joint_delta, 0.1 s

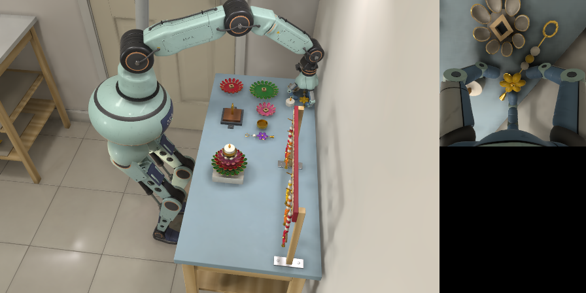R joints -20 60 58 -3 53 22, 598 225 0, 1 1 -100, 100 -1 1, 48, tips 0 -32 133, 27 17 133, -28 17 132. Torso joints 273. Base. Camera 507 -1154 1145, -14 67 -73, 98 19 -1

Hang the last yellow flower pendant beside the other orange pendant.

R499507494502504500490t500504500i496497500m505497500 B500500500
